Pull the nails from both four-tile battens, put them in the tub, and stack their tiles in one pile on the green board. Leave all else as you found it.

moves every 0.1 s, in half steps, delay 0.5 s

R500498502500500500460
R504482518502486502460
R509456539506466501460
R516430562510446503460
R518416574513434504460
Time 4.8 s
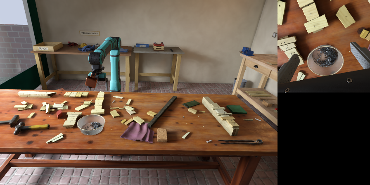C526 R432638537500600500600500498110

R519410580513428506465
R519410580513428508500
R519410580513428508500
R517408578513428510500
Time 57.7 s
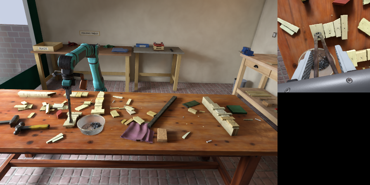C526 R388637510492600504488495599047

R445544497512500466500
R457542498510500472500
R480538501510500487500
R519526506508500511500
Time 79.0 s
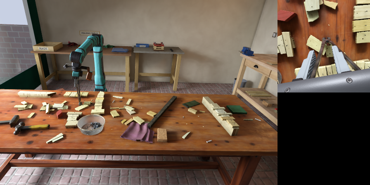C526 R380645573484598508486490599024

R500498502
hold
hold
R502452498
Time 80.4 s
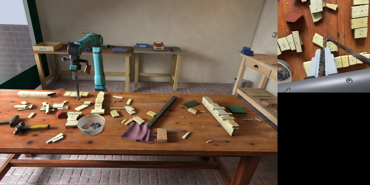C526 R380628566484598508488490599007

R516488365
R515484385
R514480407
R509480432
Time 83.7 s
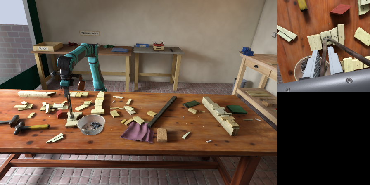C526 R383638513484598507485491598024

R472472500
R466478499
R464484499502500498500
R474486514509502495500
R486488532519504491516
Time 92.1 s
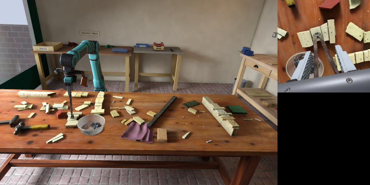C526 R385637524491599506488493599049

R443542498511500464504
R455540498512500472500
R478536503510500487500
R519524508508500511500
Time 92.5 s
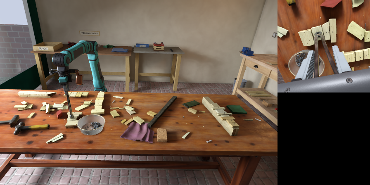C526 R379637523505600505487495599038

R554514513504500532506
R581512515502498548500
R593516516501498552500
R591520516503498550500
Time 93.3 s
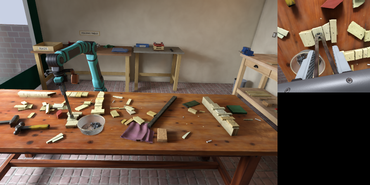C526 R378637523504600505488496599038

R453520492498498472495
R449518485496498470500
R465518479495500478497
R486518474
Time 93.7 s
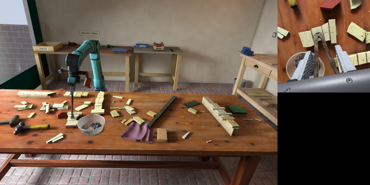C526 R391638524481598503489494599049

R499518474497500496500
R503516479
hold
hold
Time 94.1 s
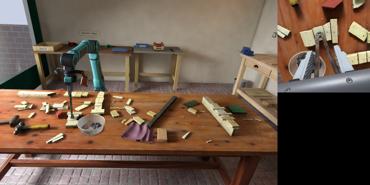C526 R385637523492600501487498599041

hold
hold
R498532502500500502494
R494544503501500504460
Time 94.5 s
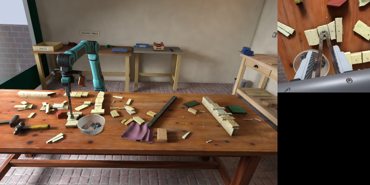C526 R385637519494600499488500599041

R490548503502500502500
R481546496501500494500
R461542493503500479500
R438540490507500465500
R422540488508500455500
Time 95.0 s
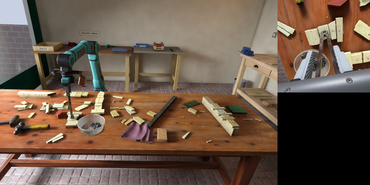C526 R385638519494600499488500599041

R418540489508502453500
R438536492505502465500
R469530498502502484500
R517518504499500506500
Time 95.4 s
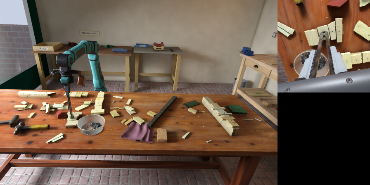C526 R382638519500600500487500599029

R556508509497500525500
R584504511495500539500
R594506511496500543500
R576510510497498537500
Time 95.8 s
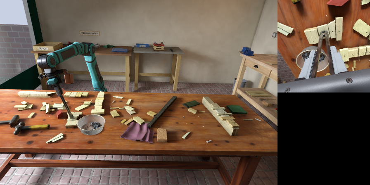C526 R371639517523597503488500599029

R549514505497498525500
hold
R508516503500500502500
hold
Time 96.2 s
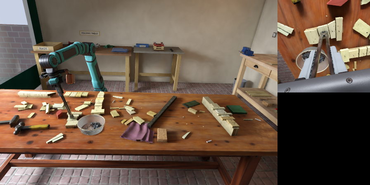C526 R375638518515599502488500599029

hold
hold
R502518500500500502510
R504518499499500506506
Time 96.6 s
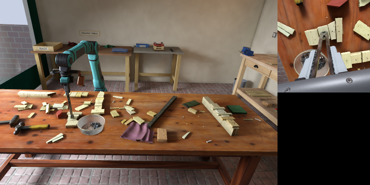C526 R384637519495600500488500599029

hold
R502520500501500506500
R498524500
R498528500500500502464
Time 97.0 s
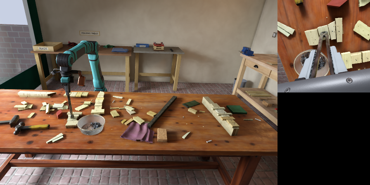C526 R384637519495600500488500599029

R492522501500500498500
R484524498501500492500
R461524495503500477500
R438526492505500463500
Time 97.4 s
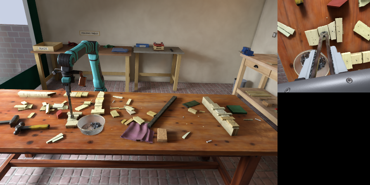C526 R385637519493600499488500599035

R422532490506500453500
R418536491505502451500
R439534494505502463500
R469528496
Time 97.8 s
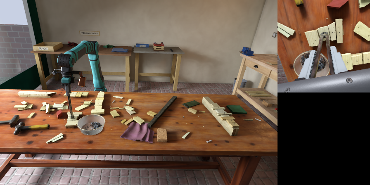C526 R384638519494600500488500599029

R516516502501500504500
R557504506497500523500
R586502511495500537500
R597504513494500543500
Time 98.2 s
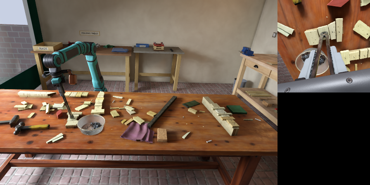C526 R374638518515599502487500599029

R578510510495498537500
R551514507497498525510
R525518503498498516505
R508518501500500512500
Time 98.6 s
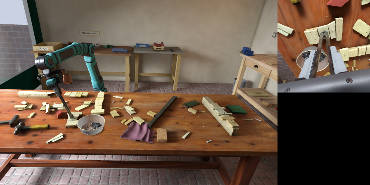C526 R372639517520598503488499599029

hold
hold
hold
R498512502500500500500
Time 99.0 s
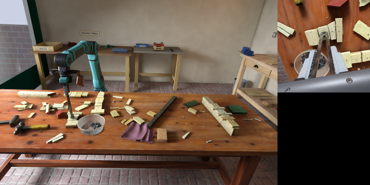C526 R384637519496600500488500599040

hold
hold
R500512502
hold
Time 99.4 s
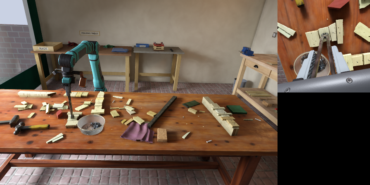C526 R385638519490600499488500599034

hold
R496512503502500500465
R492514503
R488516502
R484518500499500496500
R467518498502500488500
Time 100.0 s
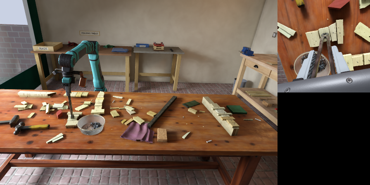C526 R385638519490600499488500599034

R451520495503500477500
R432522493504500469500
R420526493505502465500
R418528491505502463500
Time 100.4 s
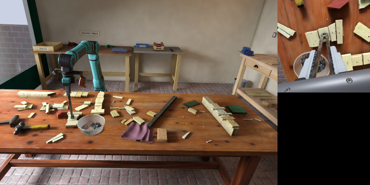C526 R384638519491600499487500599029

R418530491505502463500
R424534492507500461500
R430534493506500457500
R439536494505500459500
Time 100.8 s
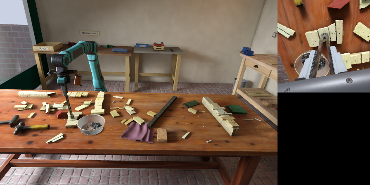C526 R377638518506600501487500599029

R447534495503500465500
R457530498502500471500
R467524498503500477500
R480516501
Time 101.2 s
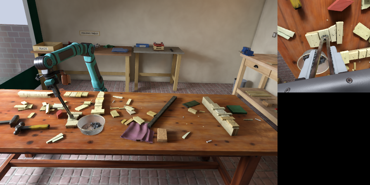C526 R366641517524597503488500599029

R492506501
R503488504499500504500
R517472504498500514500
R537452507496500529500
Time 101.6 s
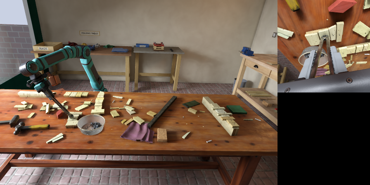C526 R357645516544590506488500599029

R558440508495500537500
R578432512494500545500
R593430514493498549500
R601436515493498551500
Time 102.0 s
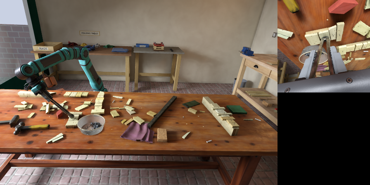C526 R355648515550586507488499599029

R607442514493500551500
R605448514494500547500
R601458515494500543500
R586466513495500535500
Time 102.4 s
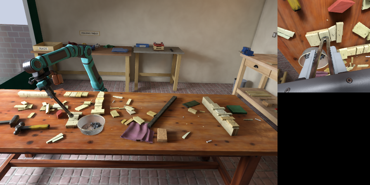C526 R363639516529596504488499599029

R568476511496500527500
R545484506
R523490505
hold
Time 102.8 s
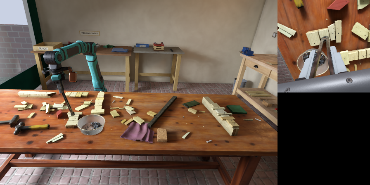C526 R377632518504600501488499599029

hold
hold
R500496502500500502500
hold
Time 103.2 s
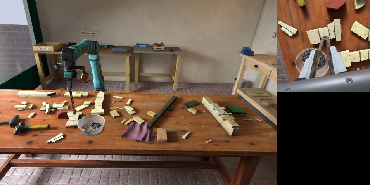C526 R389628519487599499488499599029

hold
hold
R495496539
R488496576
R482494609498500500500
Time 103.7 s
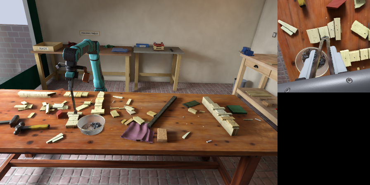C526 R390628520486599499488499599029

R480492622
R478496624
R478496624
R480496624
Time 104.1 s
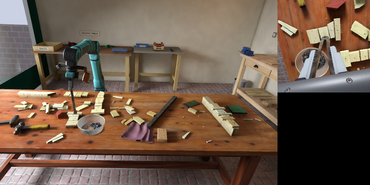C526 R390629521485599499488499599029

R480494624
R480496624
R480496624
R480500622
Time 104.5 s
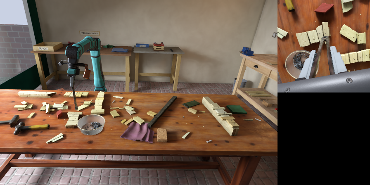C526 R386628540485599498488500599029

R482506618
R482520607
R485534595
R488546572500500500500
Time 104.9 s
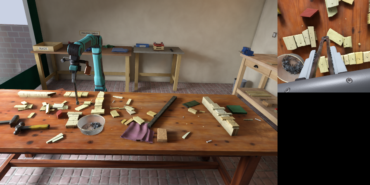C526 R383628558485599498488500599029

R493550549
R498550527
R500548512
R501538506
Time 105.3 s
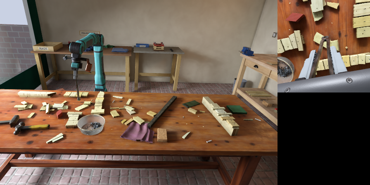C526 R380630574485599498488500599029

R501528504500500500510
R500518502498500500504
R500512502
R500510502500500500500
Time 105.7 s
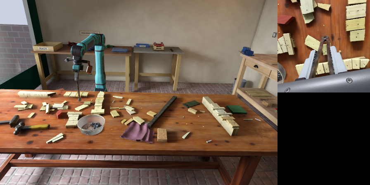C526 R379639584485599498488500599029

R500508502
R498510502501500504500
R498514502501500510537
R499514506512500511500
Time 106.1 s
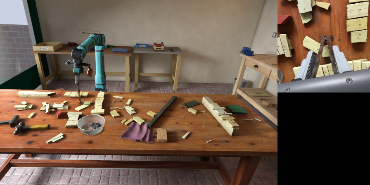C526 R379643584485599498488500599038

R499512510526500511540
R499512506539500507531
R498512500549500507500
R499516492551500507500
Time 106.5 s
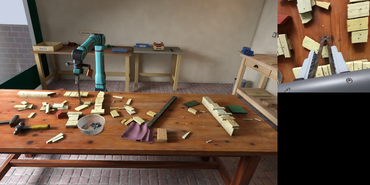C526 R379644584485599498488500599033

R500520486551500505500
R500528486539500505500
R499536492529498504500
R498538500
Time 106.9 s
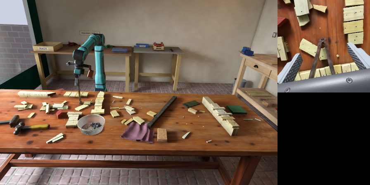C526 R379644585480598506488491599100

R497540506
hold
R495536511510500501500
R494526515502500500500
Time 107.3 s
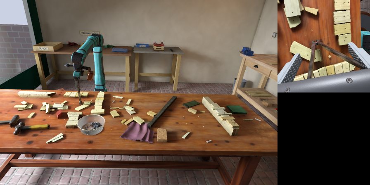C526 R379643582477593528489469594100

R493518521496500499500
R492514529488500500500
R494514531486500500500
R495514525490500499500
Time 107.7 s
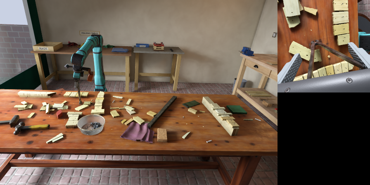C526 R379643581476592531489466593100

hold
R497514508500500500500
hold
hold
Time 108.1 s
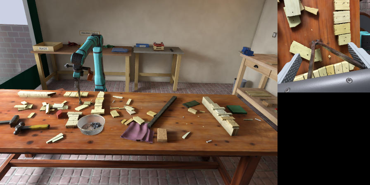C526 R379643582478594527488470595100

hold
R497508506
R495504505504500501510
R495502505
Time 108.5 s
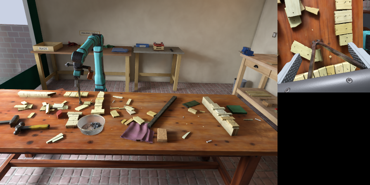C526 R378643584478595521488476596100

hold
hold
R497504504500496500500
R492504497498470500500
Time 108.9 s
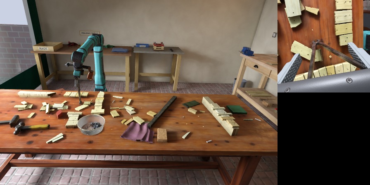C526 R378643585478595521488476596102

R487506492494440499500
R485506482487416496500
R489508477483406492500
R492508473480406489500
R499508474480416487500
